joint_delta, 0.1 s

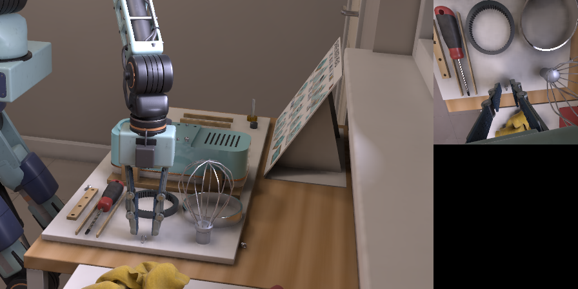R joints 26 58 -25 81 29 47 23, 462 -388 770, 0 0 -100, 99 11 0, 26. Torso joints 327. Base. Camera 687 -1519 1366, -8 93 -35, 99 11 6

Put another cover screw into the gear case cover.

R494508490497514501546493 B500500500
